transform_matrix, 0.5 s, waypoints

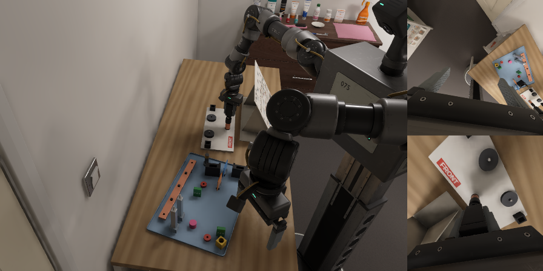R 123 -670 904, 0 0 -100, 57 -82 0, 35. L 608 176 1339, 0 0 -100, 0 -100 0, 110. Base. Camera 929 482 1952, -37 -65 -66, -89 46 5
right matrix: 0.821 0.571 -0.003 0.123 0.571 -0.821 -0.001 -0.670 -0.004 -0.001 -1.000 0.904; gripper: 0.035
left matrix: 1.000 -0.001 0.000 0.608 -0.001 -1.000 0.001 0.176 0.000 -0.001 -1.000 1.339; gripper: 0.110
base: 0.000 0.000 0.000

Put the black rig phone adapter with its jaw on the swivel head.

right matrix: 0.853 -0.522 -0.003 0.123 -0.522 -0.853 0.001 -0.667 -0.003 0.001 -1.000 0.905; gripper: 0.024
left matrix: 1.000 -0.001 0.000 0.608 -0.001 -1.000 0.000 0.177 0.000 0.000 -1.000 1.339
